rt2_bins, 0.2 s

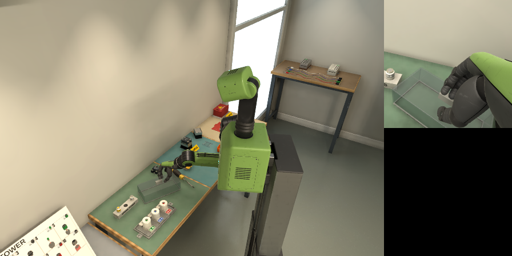R 418 -285 131, 26 19 -95, 75 -65 8, 20, tips 16 30 123, 23 65 125, 7 66 124, -10 40 65. Base. Camera 159 895 1219, 8 -84 -53, -99 -10 2

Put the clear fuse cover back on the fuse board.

0 131 111 131 140 120 107 210 128 128 128 128 129 128 128 128 128 128 128 128 128 128 128
